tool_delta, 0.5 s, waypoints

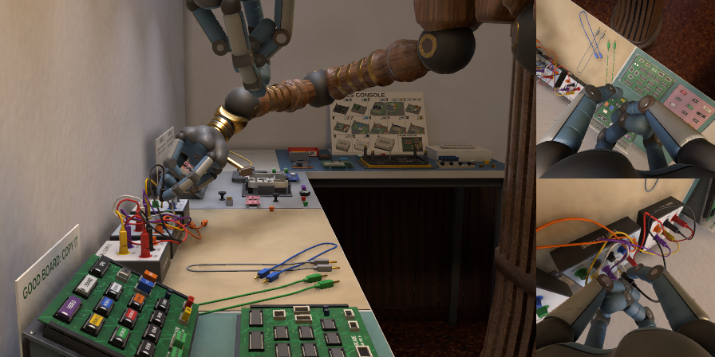R -217 266 1282, -56 63 -54, -54 -77 -34, 0, tips 0 20 148, 16 0 179, 0 -24 107, -9 0 174. L -12 16 811, 21 93 30, 97 -15 -19, 0, tips 0 -20 148, 20 0 179, 0 24 107, -20 0 179. Base. Camera 383, 0 18 98, 100 0 0

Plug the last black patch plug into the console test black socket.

R499496504500499500500t500506493i480500488m500498506r519499486 L500500500t500495493i501500500m500501506r500500499
